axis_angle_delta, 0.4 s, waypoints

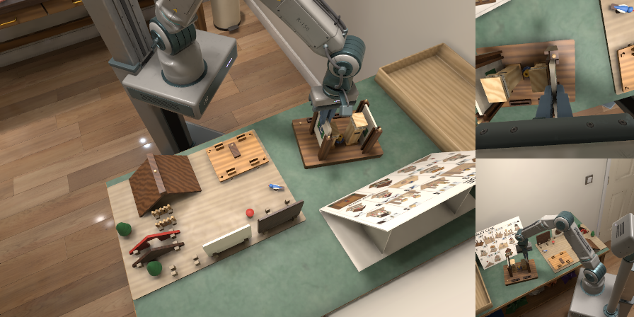R 577 -79 157, 0 0 -100, -85 -52 0, 6. Base. Camera 583 -628 841, -24 43 -87, 92 39 -6

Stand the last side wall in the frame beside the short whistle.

position: 0.0 0.0 -2.8; rotation: 0.05 -0.93 -0.37 0.1; gripper: 0.0
base: 0.0 0.0 0.0
